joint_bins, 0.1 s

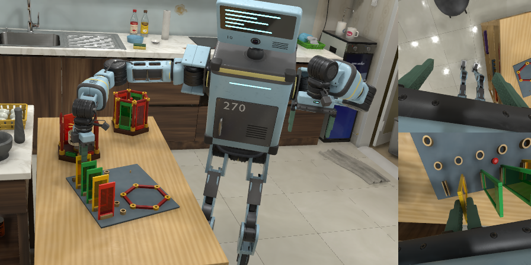R joints 84 80 -75 82 -93 79 49, 424 -597 145, 0 0 -100, 74 67 0, 9. L joints 125 29 -76 71 -83 115 -134, 549 212 460, 0 0 -100, 0 -100 0, 110. Torso joints 464. Base. Camera 1977 6 1025, -91 -9 -41, -15 98 11

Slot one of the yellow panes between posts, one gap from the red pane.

128 128 128 128 128 128 128 0 128 128 128 128 128 128 128 255 128 128 128 128
